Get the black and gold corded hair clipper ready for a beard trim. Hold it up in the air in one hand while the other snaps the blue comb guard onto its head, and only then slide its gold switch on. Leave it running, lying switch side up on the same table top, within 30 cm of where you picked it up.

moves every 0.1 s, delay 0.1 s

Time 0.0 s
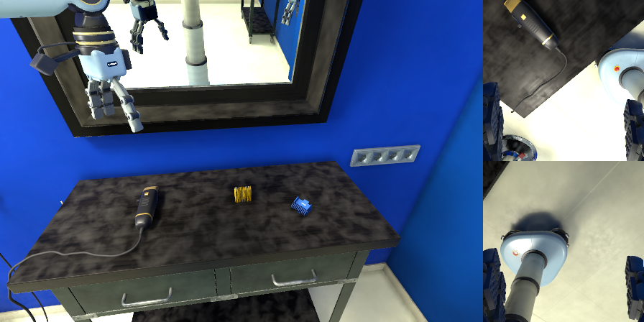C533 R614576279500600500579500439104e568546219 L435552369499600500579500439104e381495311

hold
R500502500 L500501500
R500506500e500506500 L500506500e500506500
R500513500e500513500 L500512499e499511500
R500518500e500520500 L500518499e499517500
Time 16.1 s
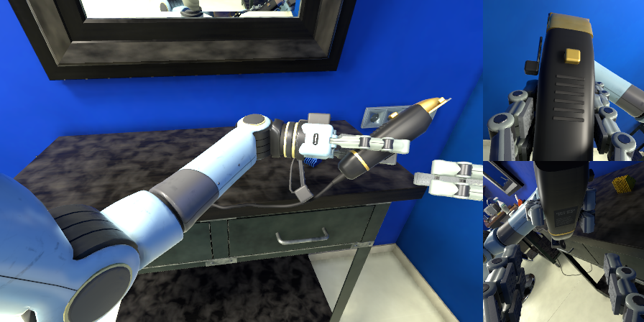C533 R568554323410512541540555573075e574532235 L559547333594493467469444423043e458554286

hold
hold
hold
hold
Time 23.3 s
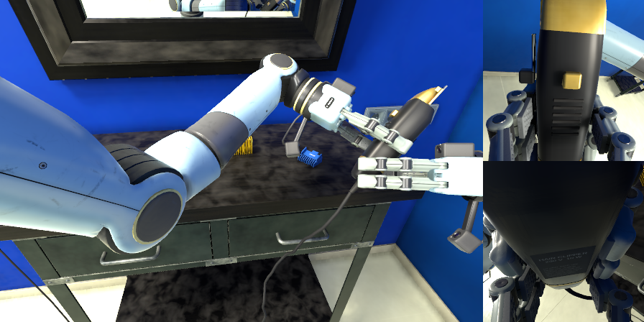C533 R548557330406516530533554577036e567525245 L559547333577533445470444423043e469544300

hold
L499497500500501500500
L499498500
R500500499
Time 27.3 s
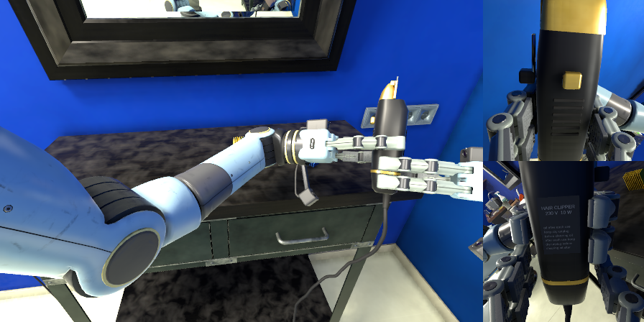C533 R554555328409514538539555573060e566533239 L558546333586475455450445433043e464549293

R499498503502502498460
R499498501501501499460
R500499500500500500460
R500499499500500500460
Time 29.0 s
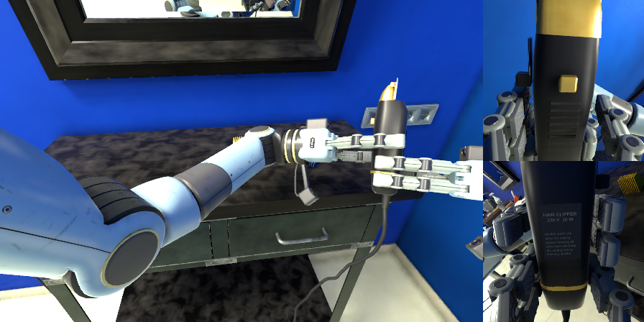C533 R554555329410515540541554573039e565533238 L558546333586475456450445433068e463549293

hold
L495501501
L486504506
L474508513499500502500
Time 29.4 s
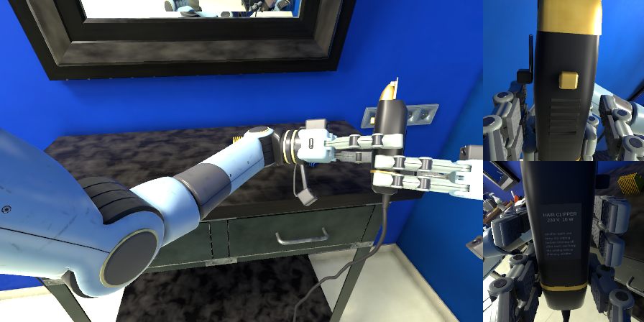C533 R554555329410515540541554573039e565533239 L556547334586475456450445433068e462550293

L464511520496501505500
L465513524489502512500
L477512524481504523500
L489511522475504530500
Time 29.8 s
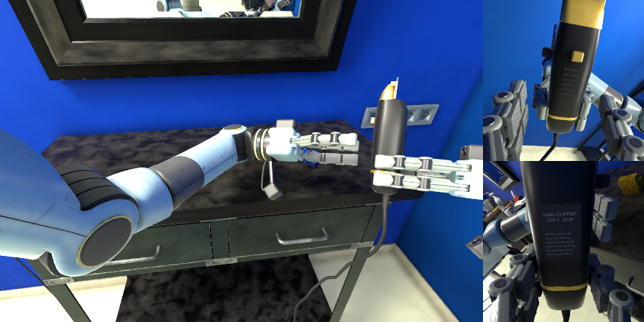C533 R554555329410515540541554573039e565533238 L544552343588485456460428444068e453548299

L494511521473502533500
L493512521472499534500
L493511521473497534500
L494511521473494533500
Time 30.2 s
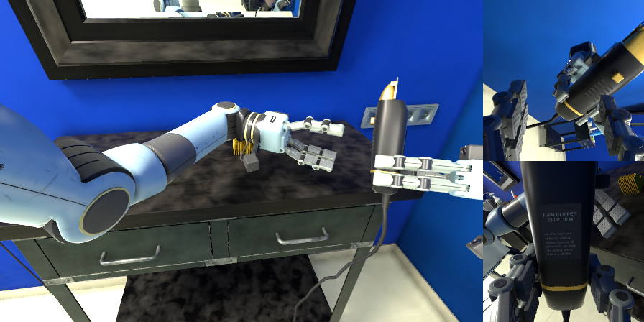C533 R554555329410515540541554573039e565533238 L541557352589511457501402478068e452544306

L496511520473491533500
L496511520474487532500
L496511520475484532500
L497510520476482531500
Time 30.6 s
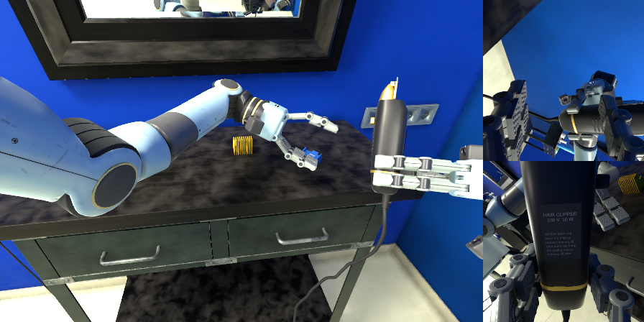C533 R554555329410515540541554573039e565533238 L539562360585537462546413518068e453540310

L498510520476479529500
R500499499 L499510520477476528500
L499510519479473527500
L500509519481471526500
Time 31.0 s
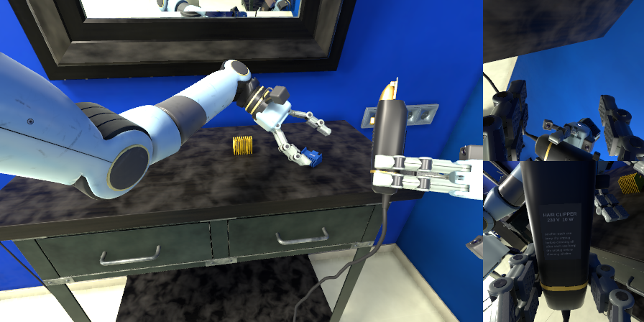C533 R554555329410515540541554573039e565533238 L539566369576559473562448559068e458536313

L501509519482469524500
L502509519483466522500
L503509518485464520500
L503509517488463518500
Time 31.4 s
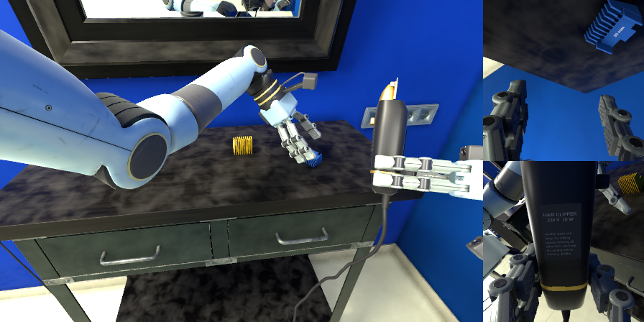C533 R554555329410515540541554573039e565533238 L539570376564575486542480589068e462534314

L504508517490461516500
L505508517491460514500
L506508517493459511500
L507507517495458509500
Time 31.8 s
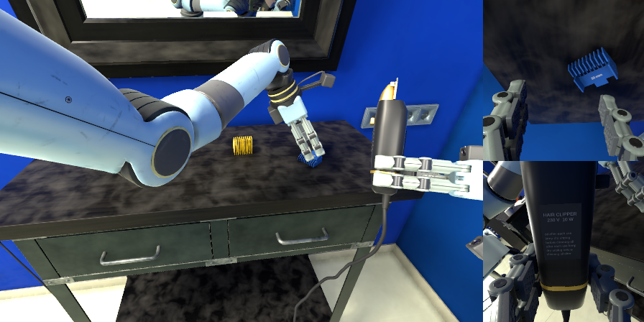C533 R554555329410515540541554573039e565533238 L541574384546588508484500599068e472532312

L507508515497458507500
L507506513498463505500
L505504509499473504500
L503501505500484503500
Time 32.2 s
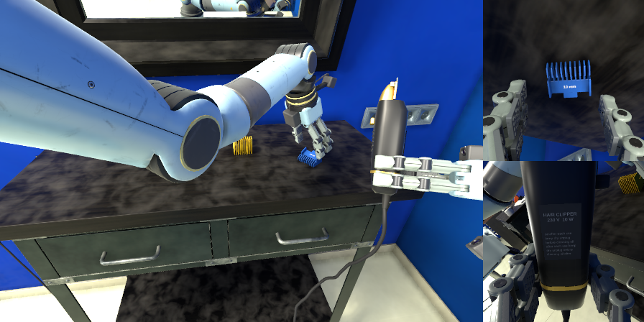C533 R554555329410515540541554573039e565533238 L544576390530592524438500578068e480528311

L500501501501493501500
L500500499501498500500
hold
hold
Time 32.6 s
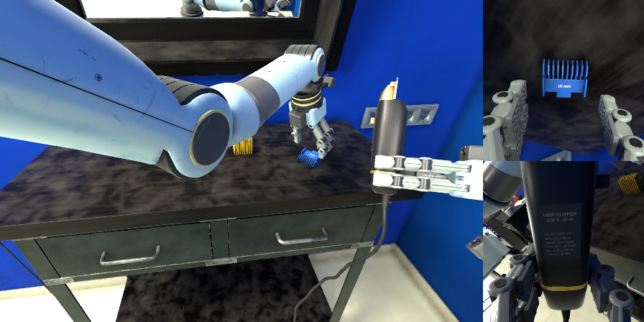C533 R554555329410515540541554573039e565533238 L544577390527592526433499574068e482528310

hold
L499505500499505500497
L498510501499509500500
L499516503499508499500
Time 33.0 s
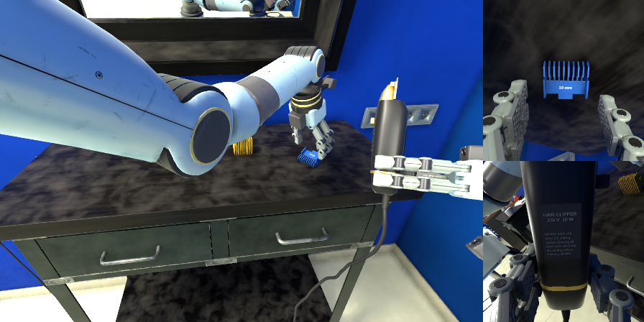C533 R554555329410515540541554573039e565533238 L544579391529593524437499578065e481527311

L502518504499506499500
L503518503
L504513503
L502508501
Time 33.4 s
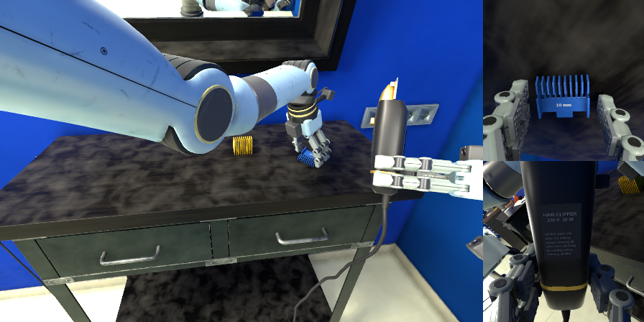C533 R554555329410515540541554573039e565533238 L545586392531593521442501581065e483522314

L501501500501500500500
hold
L500500499500500500460
L500501499500500500460
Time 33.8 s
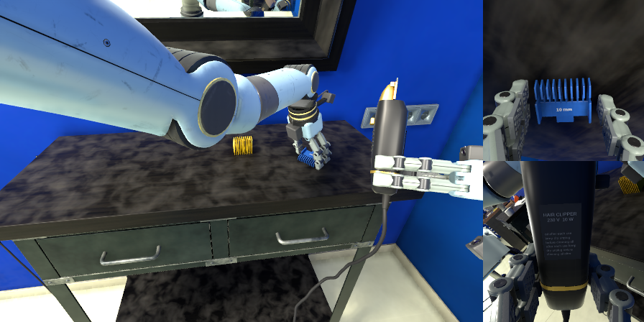C533 R554555329410515540541554573039e565533238 L546587392531593521442501581064e483522315

L499501500500500500460
L498501501501500500460
L498501501501500501490
L499501500500500501490
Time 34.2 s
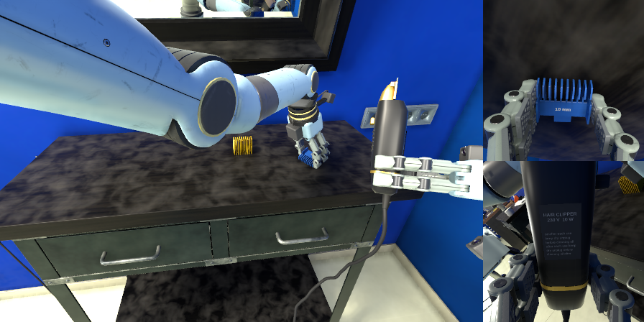C533 R554555329410515540541554573039e565533239 L546586392531593522442500581049e483522315

L499501500500500500490
hold
hold
L499501500
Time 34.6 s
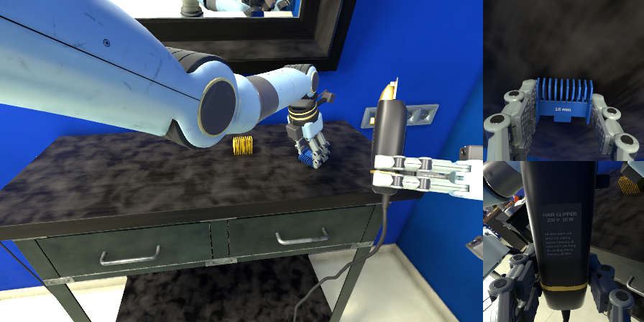C533 R554555329410515540541554573039e565533239 L546586392531593521442501581049e483522315

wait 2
L497491499
L494480497
L492464494501505499500
L492456490502513498500
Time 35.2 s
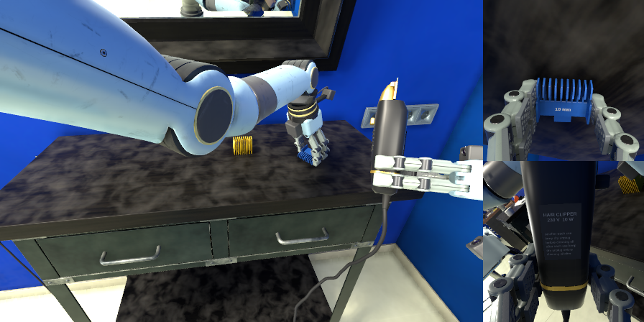C533 R554555329410515540541554573039e565533238 L545583392531593522442500581049e482525313

L497459487505525495500
L501469486507535493500
L504475486509541491500
L504475486511542489500
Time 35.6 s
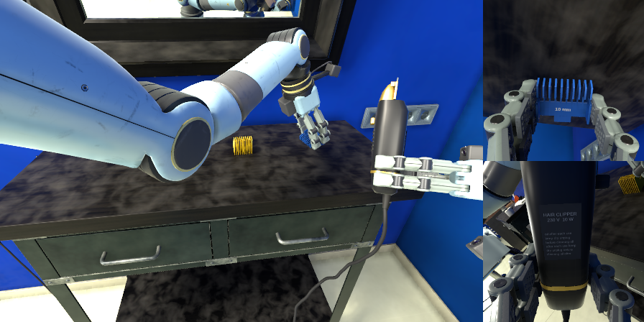C533 R554555329410515540541554573039e565533238 L543567386544588515476496597049e474531312

L504475486514541487500
L504475486516539486500
L504475486518538484500
L503474486519536483500
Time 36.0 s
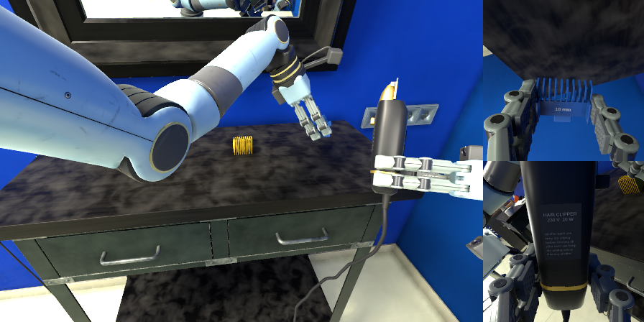C533 R554555329410515540541554573039e565533238 L545557381563577501529476593049e467532314

L503474486521535481500
L504474487523533480500
L504475487525530478500
L503475486526528477500
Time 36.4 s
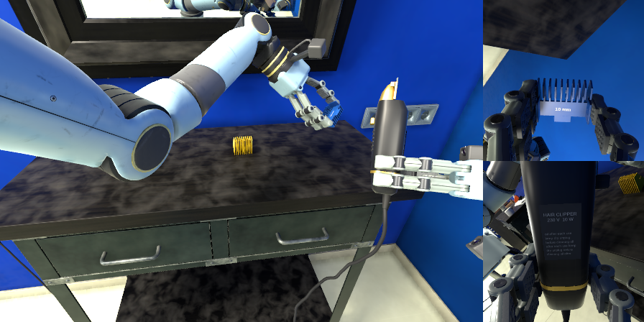C533 R554555329410515540541554573039e565533238 L547548376579560487555440559049e461533316

L502475486528526477500
L502474487529524476500
L503475487530521474500
L503476487530519473500
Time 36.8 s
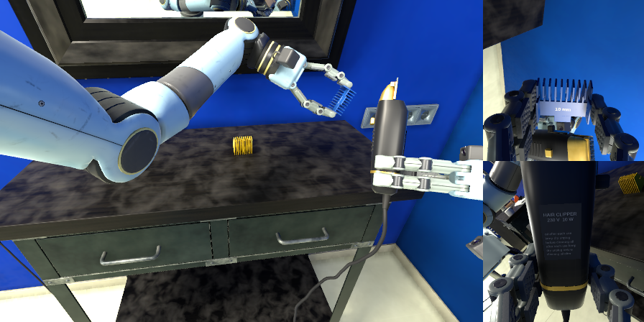C533 R554555329410515540541554573039e565533238 L548538370589539476542410510049e458534316

L502476487531516473500
L501475487531514472500
L502475487532511471500
L502475487532509471500
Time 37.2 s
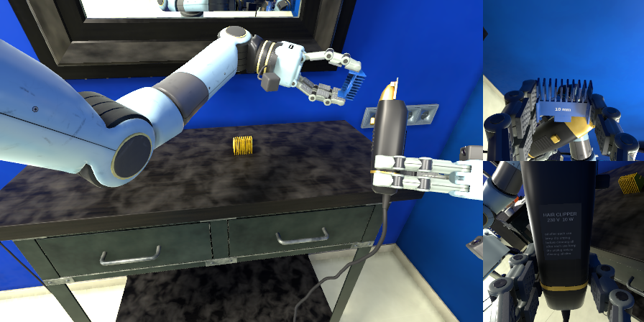C533 R554555329410515540541554573039e565533238 L549528365593515467502407463049e457535315

L503476486531506471500
L505479484529505472500
L513487481524503479500
L522494478518502487500
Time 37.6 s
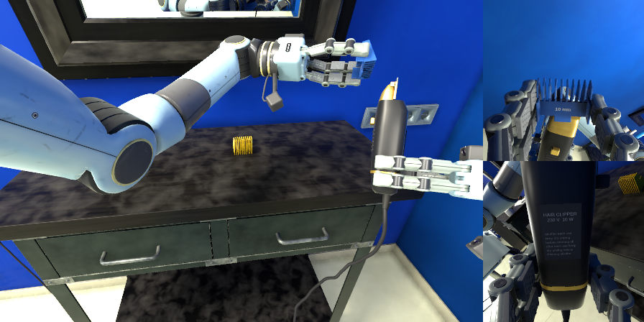C533 R554555329410515540541554573039e565533238 L550520361592494462468432434049e458536313

L524499479512501493500
L520501484507500497500
L510502491
L503500496501500500500
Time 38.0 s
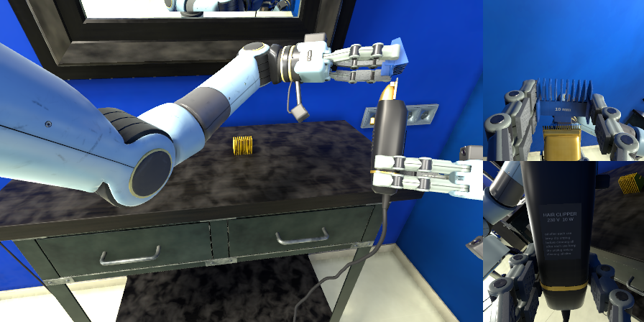C533 R554555329410515540541554573039e565533238 L559519353590490458459452423049e465538309

hold
hold
hold
L500501498
L500503496
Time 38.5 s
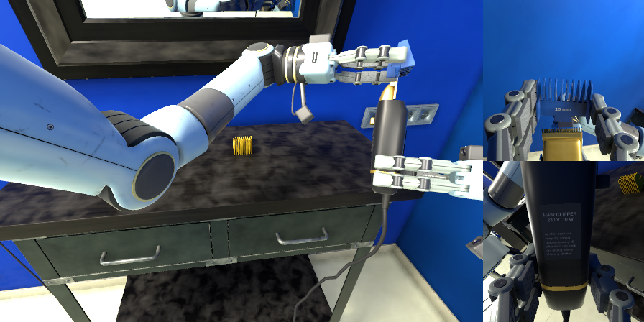C533 R554555329410515540541554573039e565533238 L560519352590490458459452423049e465538309

L500504495499499500500
L500503496
L499504496500500500500
L499504496
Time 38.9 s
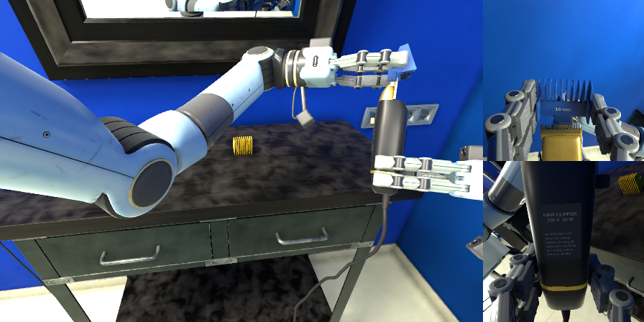C533 R554555329410515540541554573039e565533238 L560521351591490459460451423049e465540307

L499504497
L500503499
L500503500
L499503499
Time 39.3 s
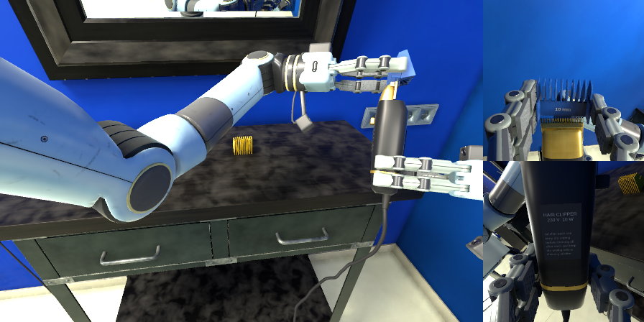C533 R554555329410515540541554573039e565533238 L560523350590490459459451423049e465540307

L498504497498500501500
L498504496497500502500
L498504497497500502500
L499504497496501501500
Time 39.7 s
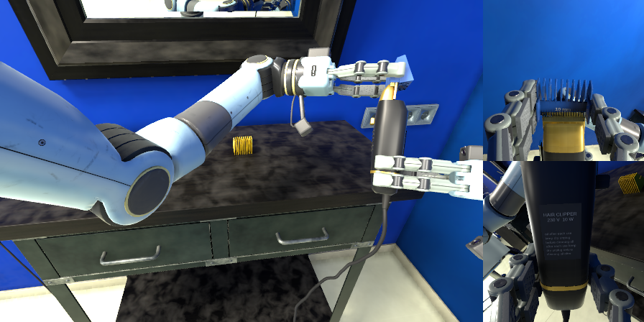C533 R554555329410515540541554573039e565533238 L559524349591490459460449424049e464541306

L499504496497501501500
L499504496
L498504496
L498504496
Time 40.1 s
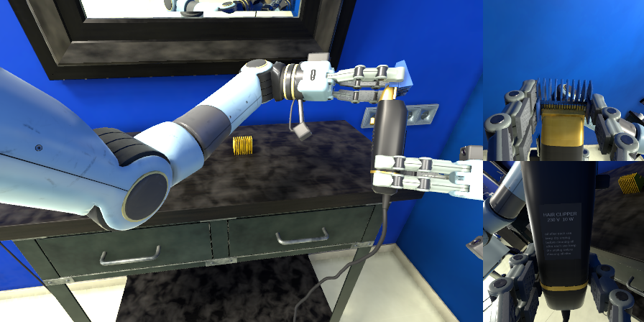C533 R554555329410515540541554573039e565533238 L559526348590490459460446426049e463542305

L499503496
L499503496
L499504496
L499505496
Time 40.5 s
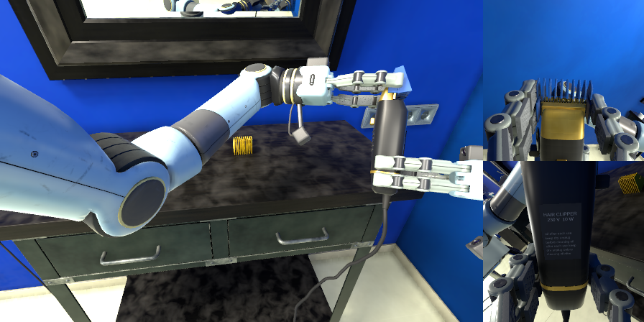C533 R554555329410515540541554574039e565534238 L558528347590490459460445426049e463543304

L499506495
R500499500500500500500 L500499500500500500500
hold
hold
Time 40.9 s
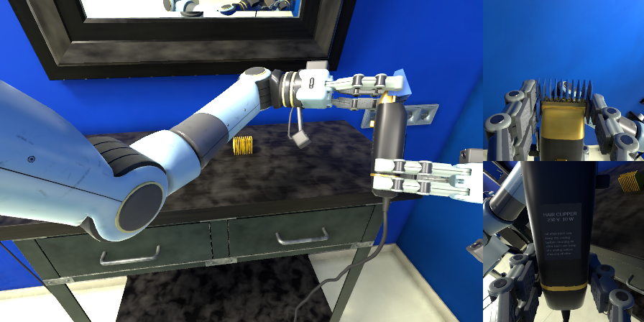C533 R554556329410515540541554574039e565533238 L558528347591489459460445426049e463543304

hold
hold
hold
L500498500501500500500
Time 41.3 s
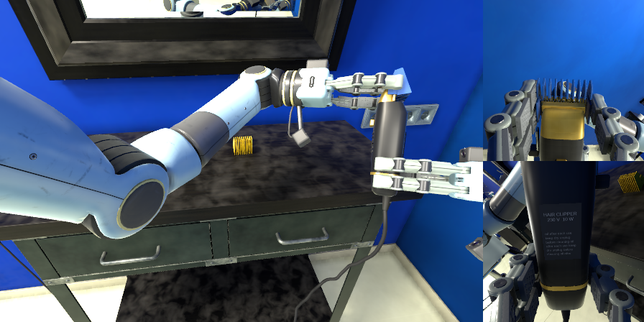C533 R554556329410515540541554574039e565533238 L558528347591490459460445426049e463543304

L500497500
hold
hold
hold
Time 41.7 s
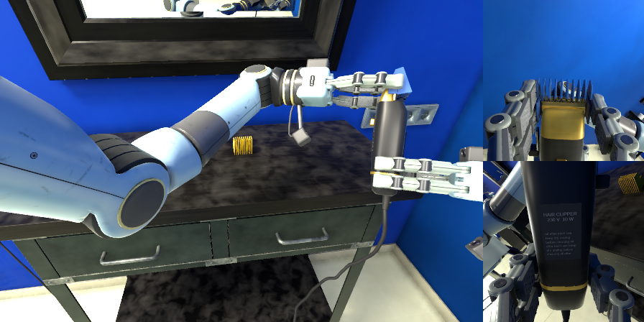C533 R554556329410515540541554574039e565533238 L559528347590490459460445426049e463543304

L500499499
hold
L500499499500500500500
hold
L499499500500500500518
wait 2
L500500499
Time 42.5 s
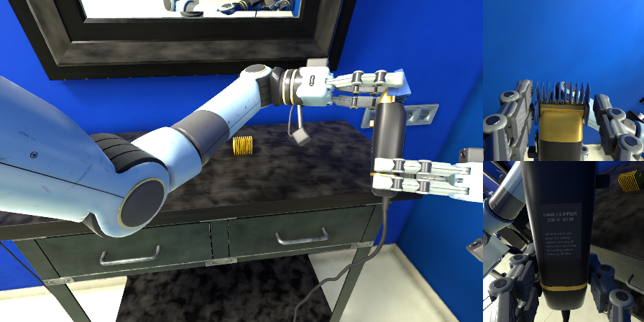C533 R554556329410515540541554573039e565533238 L558528347590490459460445426067e463543304

hold
L495502500
L488504502
L481515503
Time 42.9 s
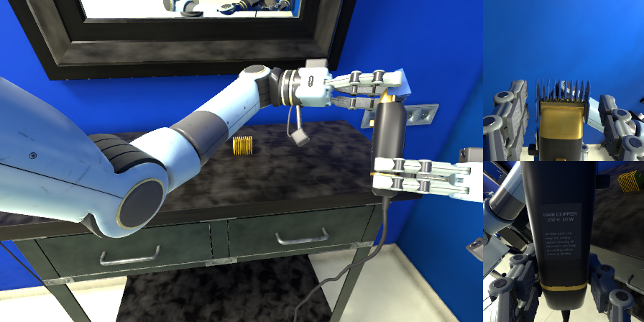C533 R554556329410515540541554573039e565533238 L557529348590490459460445426068e461543304

R499498499 L477528504500499499500
L484540502
L494543499
L503536496
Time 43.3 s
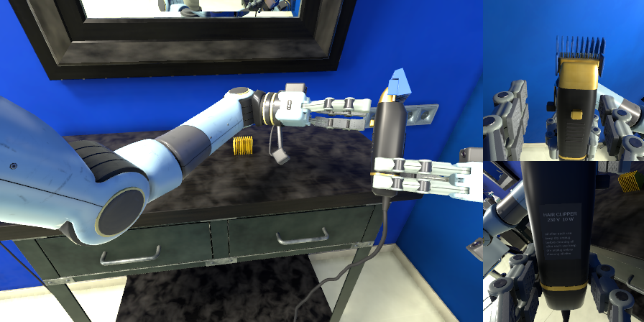C533 R554556329410515540541554573039e565534238 L551543349591489459460446426067e458545303

L505527496500499500500
L503514497
L501505498
L500500499
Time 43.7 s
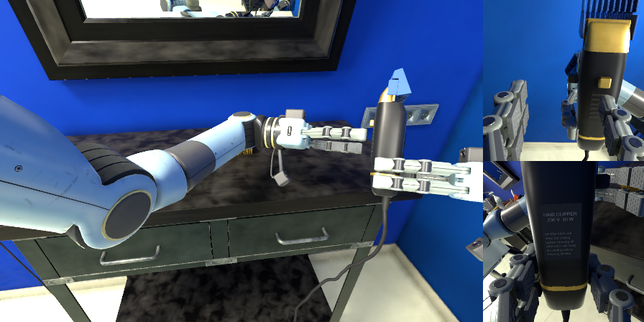C533 R554556329410515540541554573039e565534238 L552550348591488460461446426067e459545302

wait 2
L502498498499500500500
L506497497
L507495498
L504493502500500501500
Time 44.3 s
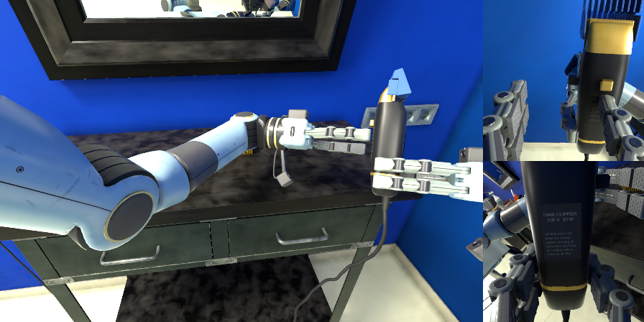C533 R554556329410515540541554573039e565534238 L554550347591488460461445426068e460545302

L502491505
L501490506
L501491505
L501494503
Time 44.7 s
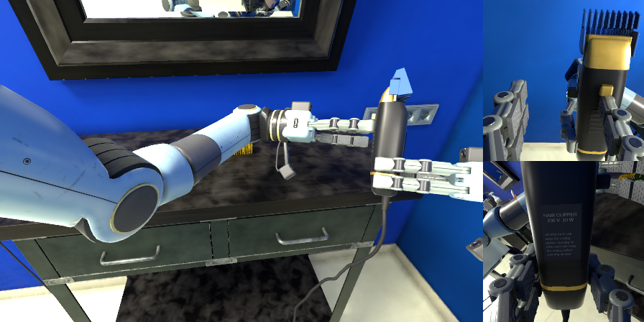C533 R554556329410515540541554573039e565534238 L554546349591489460461444426068e461543304

L500496502
hold
L496501497
L492507490
